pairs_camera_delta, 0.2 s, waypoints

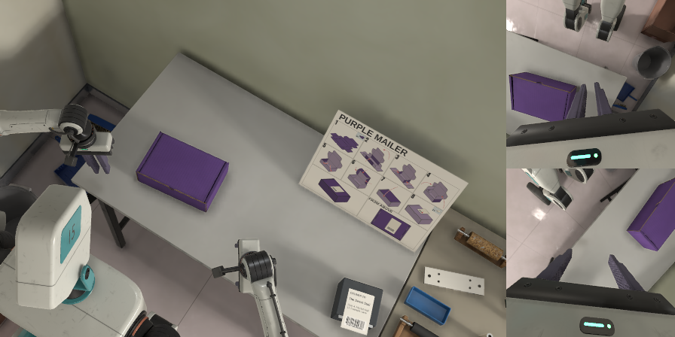R -35 260 1555, -18 15 97, -2 -99 15, 90. L -435 0 1649, 4 47 88, -100 -2 5, 20. Base. Camera 1686, 9 -41 -91

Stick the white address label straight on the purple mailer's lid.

R: position x=+45 y=+36 z=-14 rotation rx=+7.4 ry=+4.1 rz=+3.3 grip=-40 | L: position x=+0 y=-1 z=+1 | base forward=+0 left=+0 turn_left=+0.0
